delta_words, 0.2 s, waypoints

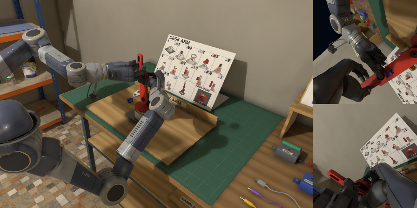R -39 433 873, -72 6 69, 69 0 72, 27, tips 16 18 124, 15 76 125, 6 44 69, -10 40 61, -21 40 55. L -59 386 849, 53 2 85, -85 -3 53, 17, tips 15 -31 124, 23 -63 125, 6 -62 125, -10 -43 56, -22 -42 51. Base. Camera 657, 2 55 84, 100 -3 0

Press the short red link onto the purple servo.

R right 1 tipaway 0 close 14t501512497i501487497m500500500r500500500l500500499 L near 1 close 15t499497499i500501500m500502499r500501500l500500500 B500500500
